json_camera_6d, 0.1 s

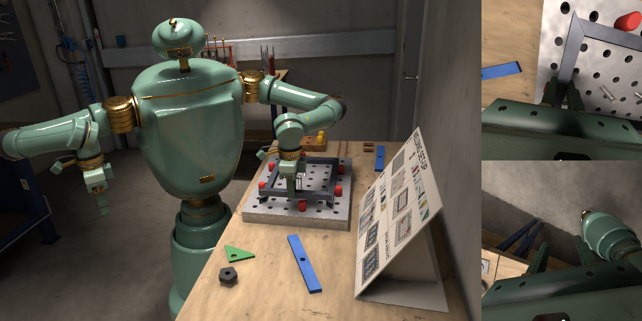R -374 124 1019, 11 90 41, -40 -34 85, 50. L 157 98 1145, 10 90 42, 29 -44 85, 20. Base. Camera 674, -10 -90 -42
{"right": {"position": [-0.374, 0.124, 1.019], "rotation": [-0.910, 0.257, -0.325, -0.400, -0.342, 0.850], "gripper": 0.050}, "left": {"position": [0.157, 0.098, 1.145], "rotation": [-0.951, -0.037, 0.307, 0.292, -0.435, 0.851], "gripper": 0.020}, "base": [0.000, 0.000, 0.000]}

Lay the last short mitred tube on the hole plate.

{"right": {"position": [-0.374, 0.124, 1.019], "rotation": [-0.910, 0.257, -0.325, -0.400, -0.342, 0.850], "gripper": 0.050}, "left": {"position": [0.157, 0.099, 1.148], "rotation": [-0.951, -0.036, 0.308, 0.292, -0.435, 0.852], "gripper": 0.010}, "base": [0.000, 0.000, 0.000]}
